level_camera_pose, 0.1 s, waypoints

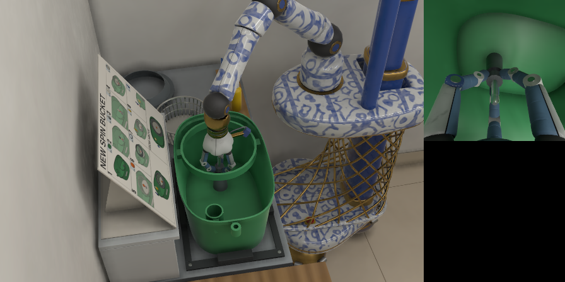R -31 1288 1127, 0 100 0, -18 0 -98, 21, tips 0 -18 146, 17 8 146, -16 9 145. Base. Camera 1386, -3 72 69, 100 4 0
R492822532500600500482500402021t500500500i500500500m500500500 B500500500

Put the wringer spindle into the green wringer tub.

R492822532499600499425499434006t500517492i478487486m521488487 B501500501
